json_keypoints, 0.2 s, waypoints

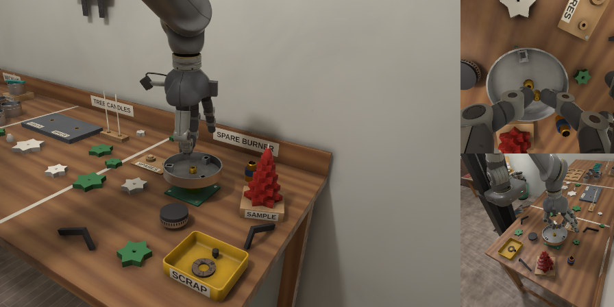R 584 -93 924, 6 3 -100, 89 45 7, 6, tips 0 -17 175, 30 96 176, 0 13 177, -30 100 174. Camera 64 -576 1239, 74 52 -43, 59 -80 5
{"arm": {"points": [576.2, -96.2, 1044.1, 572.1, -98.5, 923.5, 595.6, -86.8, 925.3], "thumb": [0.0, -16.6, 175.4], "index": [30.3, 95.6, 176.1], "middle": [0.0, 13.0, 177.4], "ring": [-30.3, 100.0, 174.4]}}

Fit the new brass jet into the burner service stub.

{"arm": {"points": [572.5, -110.0, 1038.1, 570.7, -111.9, 917.7, 588.3, -102.5, 918.9], "thumb": [0.0, -3.5, 170.1], "index": [30.3, 94.2, 176.7], "middle": [0.0, -7.8, 168.1], "ring": [-30.3, 99.1, 174.9]}}
